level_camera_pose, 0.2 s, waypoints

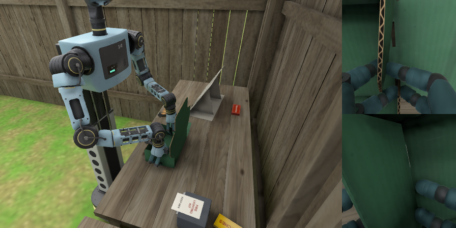R -61 793 728, 3 100 8, 51 -8 85, 34, tips 19 -25 109, 19 25 110, -19 25 110, -19 -24 109. L 18 770 957, 16 98 -7, 36 0 93, 0, tips 18 -9 120, 19 -23 130, -19 -7 125, -19 7 125. Base. Camera 808, 0 56 83, 100 1 0
R485698432503600508551492585034t500500500i500500500m500500500r500500500 L505692489516598493536500593000t500500500i500500500m500500500r500500500 B500500500

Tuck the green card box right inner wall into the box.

R484701430500600499558501582031t500502499i500497499m500495499r500503499 L505693490517598494536500593000t500487489i500521493m500511494r500488494
